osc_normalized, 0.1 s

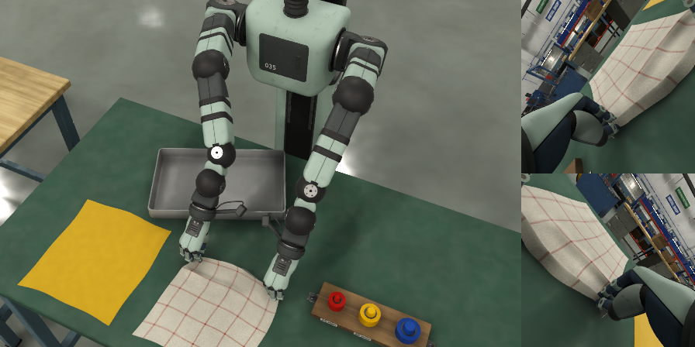R 682 15 13, 6 0 -100, 100 -3 6, 0, tips 13 31 103, 18 41 105, 4 40 105, -11 39 102. L 687 220 12, 5 0 -100, -100 4 -6, 0, tips 13 -34 103, 18 -43 106, 2 -41 103, -10 -38 102. Base. Camera 1231 435 1159, -58 -26 -77, -42 91 0

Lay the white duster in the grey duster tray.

[-0.001, 0.001, 0.006, 0.001, 0.012, 0.000, 1.00, 0.000, 0.000, 0.000, 0.000, 0.000, 0.000, 0.000, 0.000, 0.000, 0.000, 0.000, 0.000, 0.004, -0.001, 0.006, 0.003, 0.015, 0.001, 1.00, 0.000, 0.000, 0.000, 0.000, 0.000, 0.000, 0.000, 0.000, 0.000, 0.000, 0.000, 0.000, 0.000, 0.000, 0.000]
